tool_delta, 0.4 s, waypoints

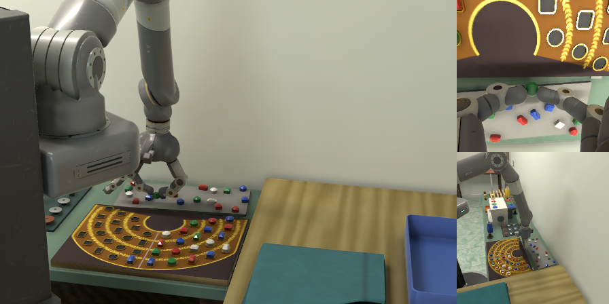R -170 829 1760, -5 100 2, -97 -5 22, 12, tips 0 -20 158, 30 117 163, 0 16 160, -30 118 162. Base. Camera 892, 1 37 93, 100 -2 0

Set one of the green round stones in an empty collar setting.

R568532498500501500499t500501499i500505496m500500500r500500500 B500500500
